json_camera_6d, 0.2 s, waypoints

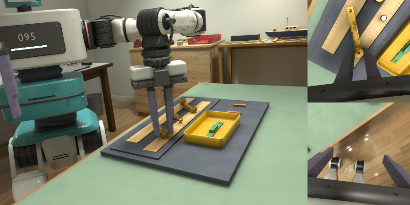R -331 29 477, 10 95 30, -95 18 -25, 128. L 25 67 653, 10 95 30, 98 -15 15, 24. Base. Camera 307, -10 -95 -30
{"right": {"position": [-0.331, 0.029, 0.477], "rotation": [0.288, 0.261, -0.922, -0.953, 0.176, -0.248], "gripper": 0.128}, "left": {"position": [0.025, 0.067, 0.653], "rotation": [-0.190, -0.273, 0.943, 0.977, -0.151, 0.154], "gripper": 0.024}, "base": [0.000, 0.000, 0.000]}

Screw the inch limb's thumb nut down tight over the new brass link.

{"right": {"position": [-0.331, 0.028, 0.476], "rotation": [0.288, 0.261, -0.922, -0.953, 0.176, -0.248], "gripper": 0.128}, "left": {"position": [0.024, 0.068, 0.654], "rotation": [0.005, -0.297, 0.955, 0.995, -0.089, -0.033], "gripper": 0.039}, "base": [0.000, 0.000, 0.000]}
